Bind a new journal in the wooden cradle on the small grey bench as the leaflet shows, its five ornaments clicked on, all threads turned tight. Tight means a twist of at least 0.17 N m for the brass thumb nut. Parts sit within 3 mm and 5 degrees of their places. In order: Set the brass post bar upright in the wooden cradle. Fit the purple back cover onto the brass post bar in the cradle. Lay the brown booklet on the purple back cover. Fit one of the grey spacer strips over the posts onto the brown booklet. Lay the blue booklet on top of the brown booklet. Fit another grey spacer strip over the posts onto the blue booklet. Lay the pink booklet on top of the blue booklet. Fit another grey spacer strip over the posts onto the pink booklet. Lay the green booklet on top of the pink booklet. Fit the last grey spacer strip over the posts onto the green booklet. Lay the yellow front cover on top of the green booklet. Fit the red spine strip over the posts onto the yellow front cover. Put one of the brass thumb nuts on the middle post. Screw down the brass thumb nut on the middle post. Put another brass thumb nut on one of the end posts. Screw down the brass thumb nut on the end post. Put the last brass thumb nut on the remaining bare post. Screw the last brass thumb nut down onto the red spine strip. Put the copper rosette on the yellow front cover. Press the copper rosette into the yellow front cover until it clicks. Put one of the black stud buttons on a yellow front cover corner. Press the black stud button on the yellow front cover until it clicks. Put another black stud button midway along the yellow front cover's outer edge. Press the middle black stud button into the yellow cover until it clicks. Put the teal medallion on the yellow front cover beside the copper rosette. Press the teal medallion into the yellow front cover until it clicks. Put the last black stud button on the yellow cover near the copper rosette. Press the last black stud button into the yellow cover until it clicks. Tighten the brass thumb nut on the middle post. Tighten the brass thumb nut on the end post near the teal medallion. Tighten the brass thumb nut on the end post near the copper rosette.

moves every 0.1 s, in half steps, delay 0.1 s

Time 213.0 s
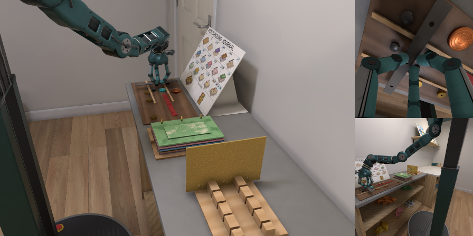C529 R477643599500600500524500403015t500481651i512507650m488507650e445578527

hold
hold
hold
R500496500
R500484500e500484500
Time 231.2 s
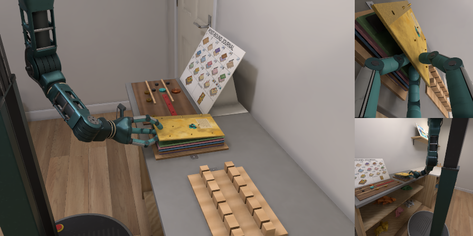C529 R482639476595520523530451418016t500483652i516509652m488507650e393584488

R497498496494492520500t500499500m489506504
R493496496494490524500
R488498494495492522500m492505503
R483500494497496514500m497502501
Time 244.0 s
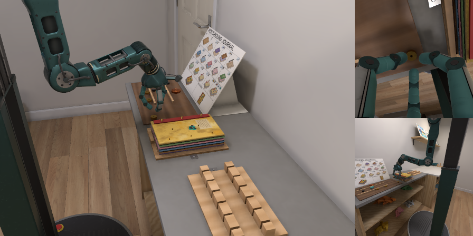C529 R476640523500600500443500418023t500479651i516509650m483510650e411586474

R499502502502498501500
hold
hold
R502514501
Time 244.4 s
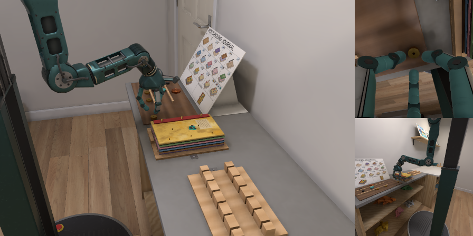C529 R475641524500600500444500417032t500476652i521512652m479512652e410587473

R503528499500502500500
R503534499
R503530499
R500526500
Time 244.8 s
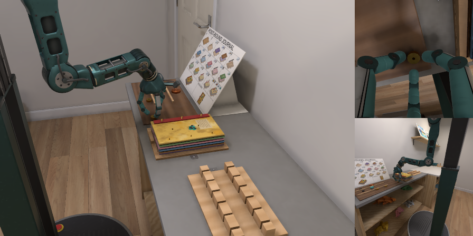C529 R475646524500600500444500417032t500476652i521512652m479512652e410587473

R500520500
R500512500
hold
R500500500
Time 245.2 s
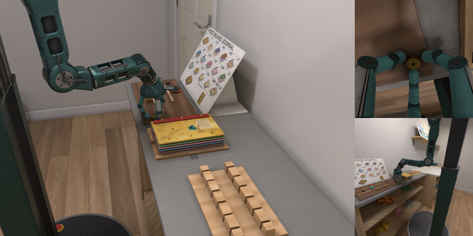C529 R475650524500600500444500417032t500476652i521512652m479512652e411586473

hold
Rt500502500i498499500m502499500
Rt500504500i496497500m504498500
Rt500504500
Rt500504500i496497500m504498500
Rt500501500i498499500m501499500
Rt500505498i493496497m507496497
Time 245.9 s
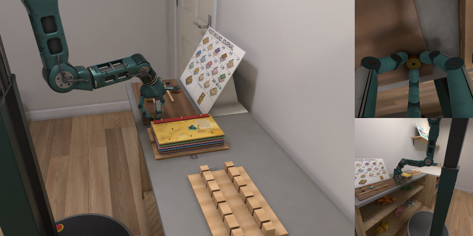C529 R475650524500600500444500417023t500480652i517510653m483510652e411586473

Rt500509496i489493494m512493494
hold
hold
Ri490494495
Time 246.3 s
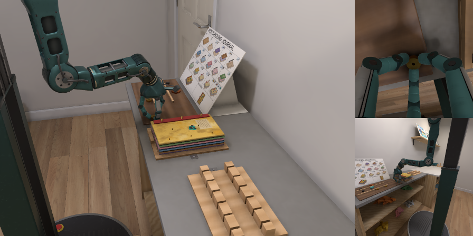C529 R475650524500600500444500417019t500482651i515509652m484509652e411587473

Rt500508497m512493494
hold
Rt500508496i489494494
R500498500t500509496i488493494m513493493
R501486498500498500500
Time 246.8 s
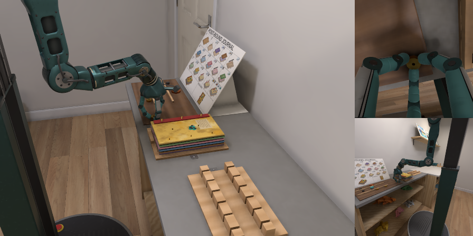C529 R475650524500600500444500417019t500482651i515508651m484509652e411586473

R504474497499496502500m514492493
R515458488497484501500
R532446476497466501500i487493493m514492492
R550442458497446501500t500510495
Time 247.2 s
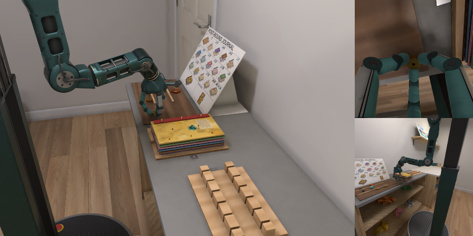C529 R478643522500600499451499413018t500482651i514508652m484509652e411586474

R566442446497430501500i486492492m515491491
R573444436498420499500m515491492
R574452430500416500500
R570478426501414503500
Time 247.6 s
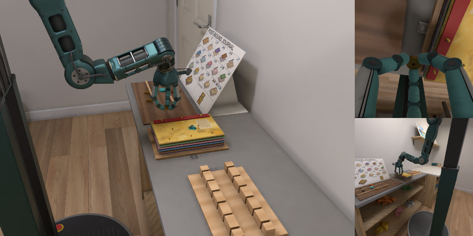C529 R493630509501600499506499400018t500483651i514508651m484509652e430584477

R561502430501418503500
R536508456501448503500
hold
R500500500500496500500
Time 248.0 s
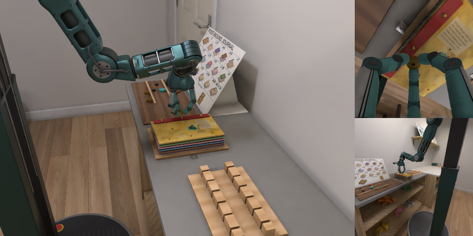C529 R501631499500600500543500410018t500483651i514508651m484509652e443579476

hold
hold
R506508510497502501500
R511514517
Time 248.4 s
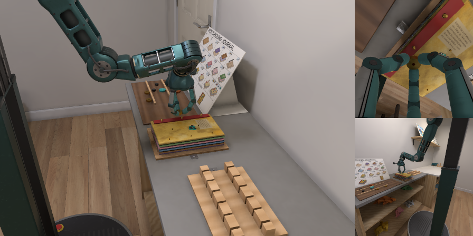C529 R501631499500600500544500410018t500483651i514508651m484509652e444579476

R511516517
R508514511
R504512505
R500512500
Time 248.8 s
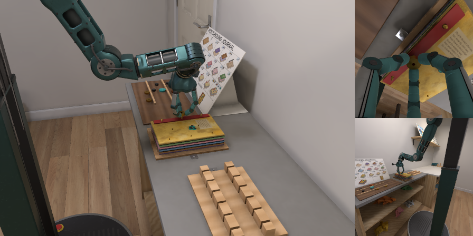C529 R503634502499600499543499410018t500483651i514508651m484509652e446578477

R500512500
R500512500
R500506500
hold
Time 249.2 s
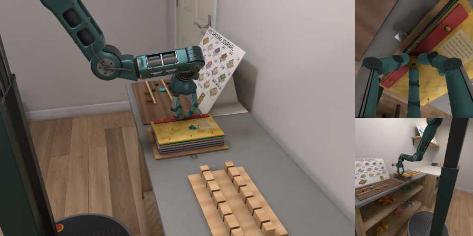C529 R503637502499600499543500410018t500483651i514508651m484509652e446578478

Ri486493493
hold
R500502500500506500500t500511495i485492492m517490491
R498502499501544498500t500512494i484492491m518490490
R499500497499584497500i484492491
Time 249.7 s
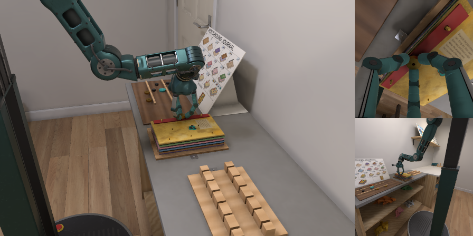C529 R503637502499600499542500409018t500483651i514508651m484509652e446578477

R499500497499606497500i484492491m518489489
R499500497501612498500
R498500499501614498500
R498502499501612498500t500509496i488494494m514492493
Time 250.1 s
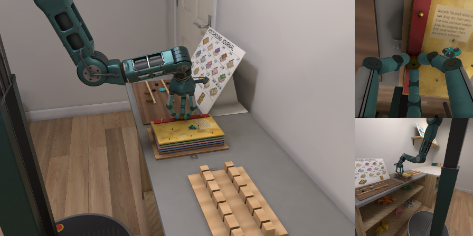C529 R503637502500600499477499403018t500483651i514508651m484509651e434583476

R498500499501612498500t500503499i496498498m505497498
R498500499501606498500t500499500i501500500m499500500
R500500500499568497500t500499500i501501500m499501500
R500502500499520497500t500499500i501501500m499501500
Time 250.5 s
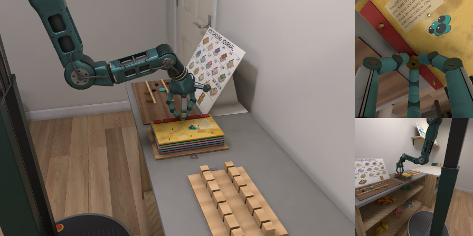C529 R503636502499600500415499447020t500481652i515509652m483510652e425585476

R500502500500460500500t500498500i502501500m498501500
R500502500499414502500t500496500i503502500m497502500
R502500501499388502500t500496500
R502498501500380500500i500500501m501500501
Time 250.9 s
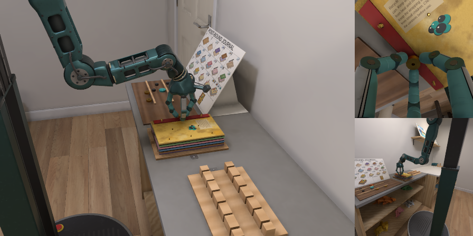C529 R503637502500600499426499433026t500478652i517510652m481511652e426585476

R504498502500378500500t500498501i497498501m503498501
R502498501502376501500m504498500
R502498501502376501500t500501500i498499499m502499499
R502500501501378503500t500507498i493496496m507496496
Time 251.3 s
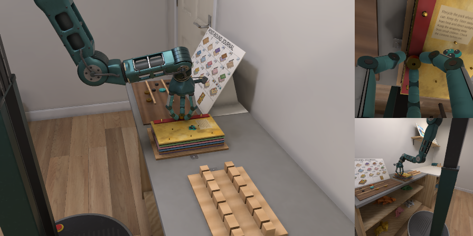C529 R503637502500600499504499400026t500475653i517510653m482510653e438581476

R499500502499416502500t500512495i487492492m513492493
R499498502t500515494i482489489m518490490
R500498500500532500500t500510495i484491491m516491491
R500498500500586500500t500506497i488493494m512493494
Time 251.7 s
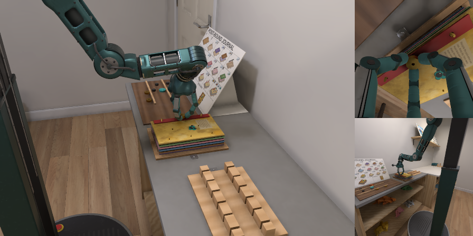C529 R503637502500600499559499419019t500481651i515508651m485509651e448577478

R498498499501618498500
R498498499501624498500t500507497m513493493
R500498500501624498500t500509496i486492492m515492492
R500498500499624497500t500508497i487493493m513493493
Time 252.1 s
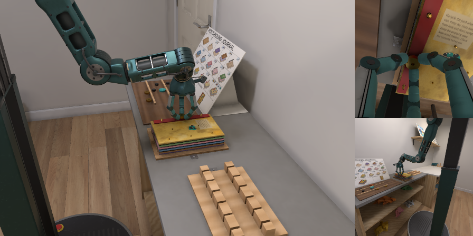C529 R503637502500600499491499400019t500480651i514508651m485509651e436582476

R500498500499620497500t500503499i494497498m506497498
R500498500499616497500t500499500i501500500m499500500
R500498500502586496500t500499500i501501500
R502500501501542498500t500498500i502501500m499501500
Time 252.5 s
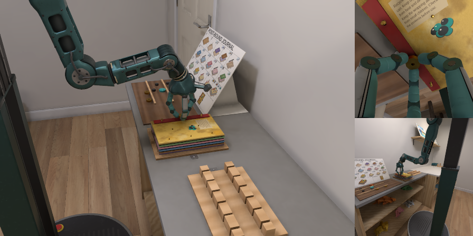C529 R503637502499600499419499442020t500480651i515509652m484509652e425585476

R500502500500482500500t500497500i502501500m499501499
R500502500499430502500i502501500
R500500500499396502500t500499500
R502498501500382500500i504502500m497502500
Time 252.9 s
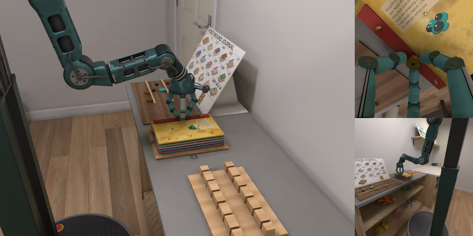C529 R503637502500600499421499439025t500477651i517510652m482510651e425585476

R502500501502376501500t500502501i497498500m502499501
R502500501502376501500m502499501
R502500501500376500500t500502501i497498500
R501500503499376502500t500503500i498499500m503498500
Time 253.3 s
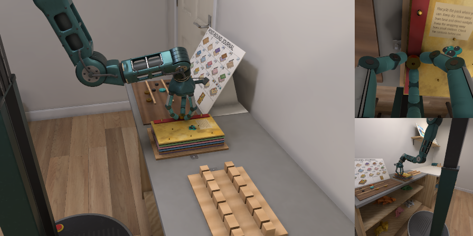C529 R503637502500600499495499400024t500478652i517510652m482510652e437582476

R499498502501398503500t500504500i501500500
R499498502501446503500t500503499i495497498m505497498
R498500499500506500500t500508496i487492493m512493493
R500500500498566499500t500508495i485492492m514492492
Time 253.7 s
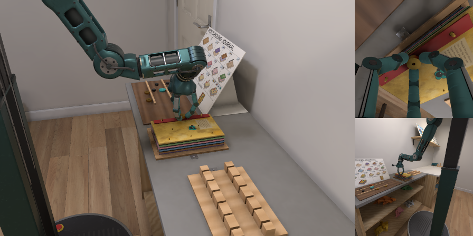C529 R503637502500600500559500419021t500481652i517510652m484509653e448577478

R499500497500606500500t500508496i487493493m513493493
R499498497501624498500i487492493m514492493
R498498499501626498500t500509496i485492492m516491491
R500498500501624498500t500511495i483491490m517490490
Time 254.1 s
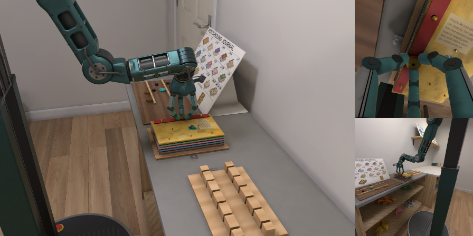C529 R503637502500600499500499400019t500482651i515509652m485509652e438581476

R500498500501622498500t500506497i490495495m510495495
R500498500499618497500t500501500i499500500m501500500
R500498500499600497500t500499500i501501500m499500500
R500498500499560497500t500498500i501501500m499501500
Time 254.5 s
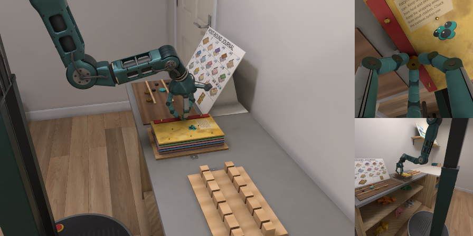C529 R503637502499600499424499436020t500481651i515509652m484509652e426585476

Rt500498500i502501500m499501500
Rt500497500i502501500m498501500
Rt500497500i503502500m497502500
R500500500t500499500
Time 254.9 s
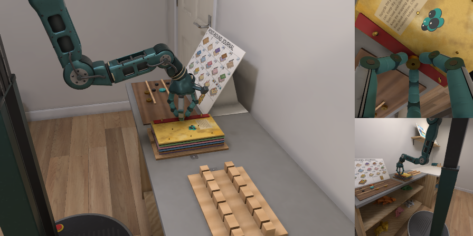C529 R503637502500600499409500458025t500479651i517510652m482511652e424585477

Rt500499500i503502500m497501500
R500500500500486500500t500498501i503502500
R500500500500446500500
R500500500500408500500t500498501
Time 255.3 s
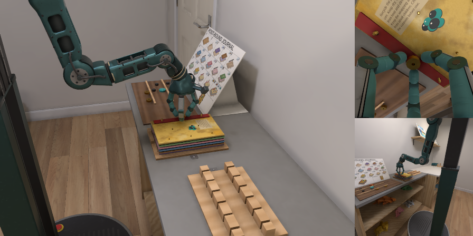C529 R503637502500600499411499455031t500477652i520512652m479512652e424585476

R502500501502386501500
R502500501501380503500t500502500i499499500m502499500
R502500501500376500500t500505500i497498500m504497500
R502500501500376500500
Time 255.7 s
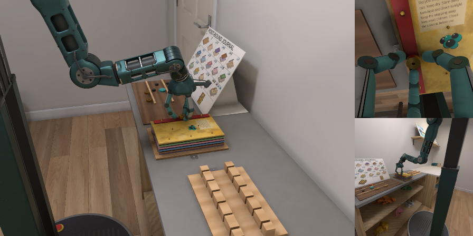C529 R503637502500600499465499406033t500475652i522513652m479512652e432583476

R502500501501376503500t500505500i497498500m504497500
R502498501501384503500t500504500i497498500m504498500
R500498500501426503500i497498501
R500500500500480500500t500501499i499499500m501499499
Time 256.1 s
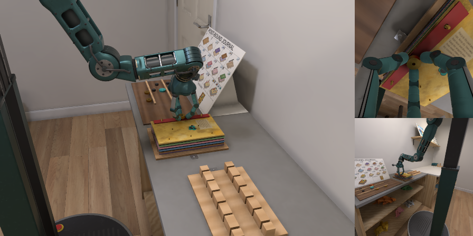C529 R503637502500600499549499413023t500481653i518510652m483510653e446578478

R500500500498544499500t500506497i494497497m508495496
R501500498498594499500t500510495i489494493m514492492
R499500497500620500500t500513494i487492492m516490491
R498498499501624498500t500515493i485491491m518489489
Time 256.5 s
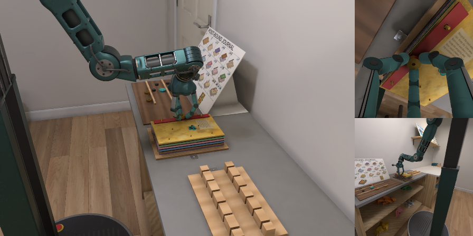C529 R503637502500600498530498405019t500482652i516509651m484509652e443579477

R498498499501624498500
R500498500499622497500t500511495i488493494m514492492
R501498498499620497500t500504498i496498498m505497498
R501498498500612496500t500499500i501500500m499500500
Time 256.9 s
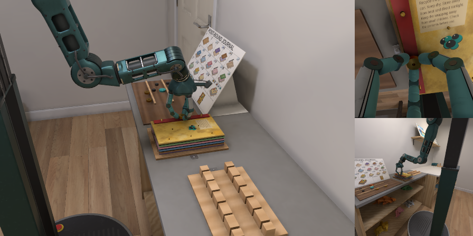C529 R503637502499600499446498416018t500483652i515509651m485509652e429584476

R500498500500578496500t500498500i501501500m499501500
R500498500501532498500t500498500i502501500m499501500
R500500500500472500500t500498500i502501500m499501500
R500502500499422502500t500495500i504503500m496502500
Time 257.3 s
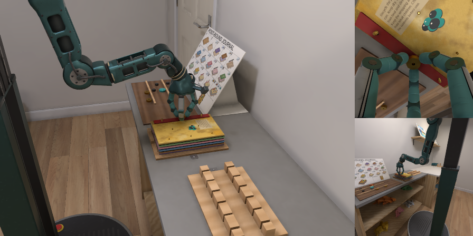C529 R503637502500600500410500457023t500480652i517510651m482510653e424585476

R500502500499392502500t500495500m496502500
R502500501500380500500t500499500i502501501m499501500
R502498501500376500500t500504500i498499501m504497500
R501498503502374501500
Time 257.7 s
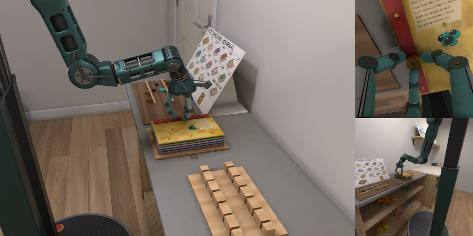C529 R503637502500600499456499410031t500476652i521512652m479512653e430584476

R501500503501376503500t500504500i496498500m505497500
R502500501499376502500t500504500i496498500
R500498500499408502500t500503499i496497498m505497498
R500498500502454501500t500508496i489494494m512493493
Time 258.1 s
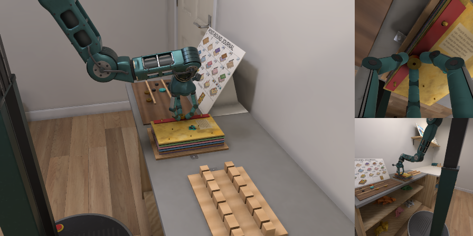C529 R503637502501600499542499409022t500481652i517510652m483510653e445578477

R500500500500520500500t500513493i483490490m519489489
R501500498500578500500t500508496i489494494m512493493
R499498497500612500500t500508496
R498498499500622500500t500509496i489494494m513492493
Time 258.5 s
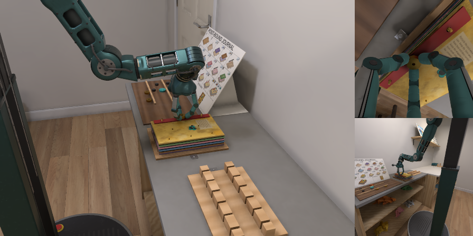C529 R503637502500600499538499407019t500482651i515509651m485509652e444579477

R500500500499624497500t500511495i487493493m515491492
R500500500499624497500t500512494i486492492m516491491
R500498500499622497500t500506498i493496497m508495496
R498498499501618498500t500499500i501500500m499500500
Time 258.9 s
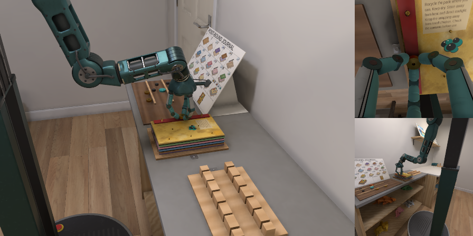C529 R503637502499600499453499412019t500482651i515509651m485509652e430584476

R500498500501594498500
R500500500501550498500t500498500i502501500m499501500
R500500500500494500500t500498500i502501500m499501500
R500500500500440500500t500497500i503502500m498501500
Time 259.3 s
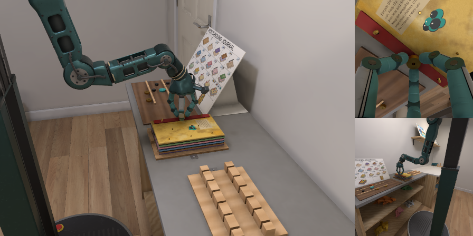C529 R503637502500600500410500457023t500480652i517510652m483510653e424585476

R500500500499402502500t500497500m497502500
R500502500500384500500t500497500i503502500m496502500
R502500501500378500500t500503501i498499501m504498500
R502500501500376500500m504497500
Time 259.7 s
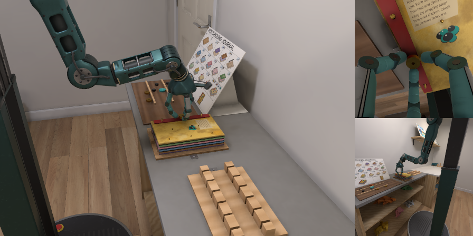C529 R503637502500600499449499414029t500477652i520511652m480511652e429584476

R502498501500376500500t500504500
R502500501501376503500t500504500i496498500m502499500
R502500501501390503500t500504498i496498498m504497498
R502498501501434503500t500509496i489494494m512493494
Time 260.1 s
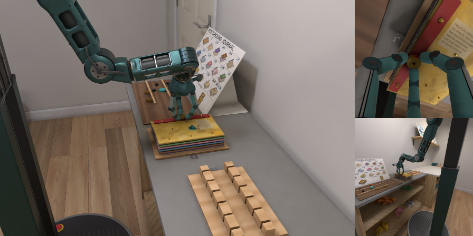C529 R503637502501600499534499406022t500480653i517510653m484509653e443579477

R500498500499492502500t500513493i484491490m518490489
R500498500498556499500t500510495i489494493m513492492
R500498500499600497500t500509496i490494495m512493493
R498498499501620498500
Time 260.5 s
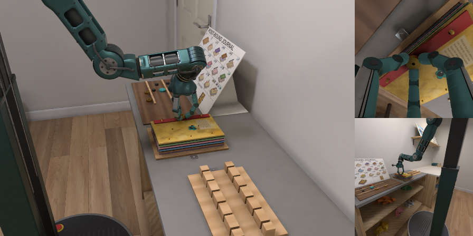C529 R503637502500600499545499411018t500482652i515509651m485508652e446578477

R499498497501624498500t500511495i488493494m514492492
R501498498501626498500t500513494i486492492m516491491
R500498500501624498500t500509496i490494495m511494494
R500498500499618497500t500502499i498499499m503498499
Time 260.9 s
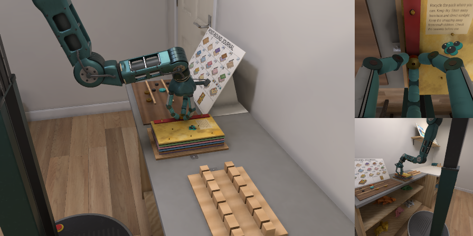C529 R503637502499600499461499408018t500482652i515509651m485509652e431583476

R500498500499606497500t500499500i501501500m499500500
R500498500501568498500t500499500i502501500m499501500
Rt500498500i502501500m499501500
Rt500497500i502501500m499501499
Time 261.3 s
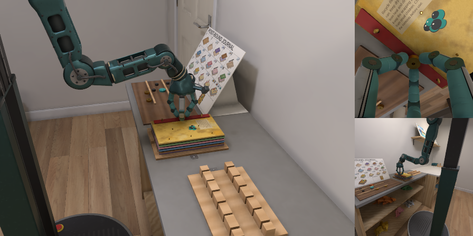C529 R503637502500600500410500456022t500480652i517510652m483510652e424585476

Rt500495500i504502500m495503499
Ri504502501m495503500
hold
R500500500500494500500t500499500i502501501
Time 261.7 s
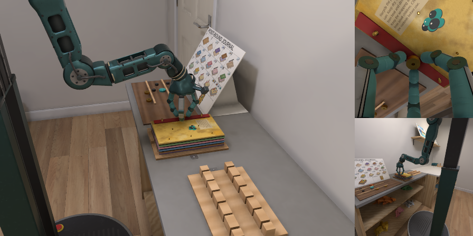C529 R503637502500600500410500457031t500476652i520511652m479512652e424585476

R500500500500456500500
R500500500499414502500
R500500500499388502500
R502500501500380500500t500501500i498499500m501499500
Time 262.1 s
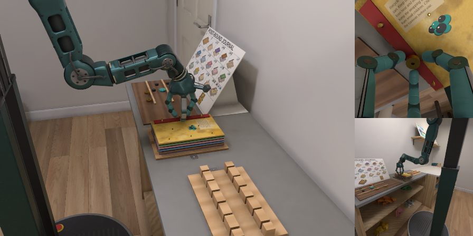C529 R503637502500600499426499433034t500475652i521512652m478513652e426585476

R502500501502378501500t500505500i496497500m504498500
R502500501502376501500
R502498501500376500500t500505500i495497500m504498500
R502498501500378500500t500505500m504498500
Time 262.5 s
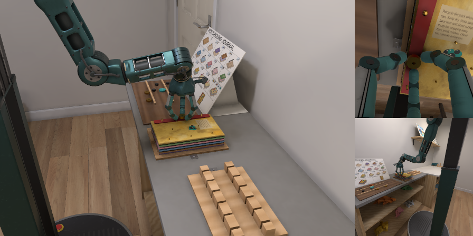C529 R503637502500600499503499400027t500478652i518511653m480511652e438581476

R499498502501416503500t500501500i499500500m502499500
R499500502501468503500t500504498i493496496m506497497
R500500500499532502500t500509495i486492492m512493493
R499500497498586499500t500512494i484491491m515492492
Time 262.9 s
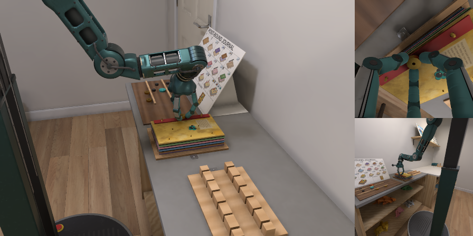C529 R503637502500600500559500419022t500481652i516509653m483510652e448577478

R499500497498616499500t500509496i488493494m511494495
R498498499501624498500i488493493m511493494
R498498499501626498500t500511495i486492492m513493493
R498498499501626498500t500510496i487492493m512493494
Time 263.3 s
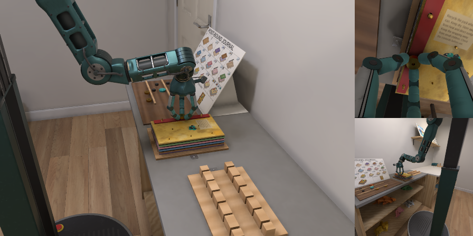C529 R503637502499600499492499400019t500482652i515509652m484509651e437582476

R500498500499622497500t500504498i495497497m505497497
R500498500499616497500t500499500i501500500m499500500
R502498501500586496500t500499500i501501500m499501500
R502498501500542496500t500498500i502501500m498501500
